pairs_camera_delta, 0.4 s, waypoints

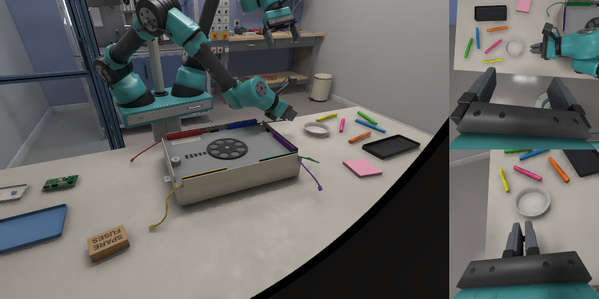R 245 -129 863, 80 31 51, 33 49 -81, 8. L 217 -404 857, 30 95 -4, -95 29 -14, 94. Camera 422, -1 -85 -52

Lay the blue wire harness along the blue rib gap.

R: position x=+0 y=+8 z=+7 rotation rx=+0.0 ry=+0.1 rz=-0.1 grip=-8 | L: position x=+0 y=+0 z=+0
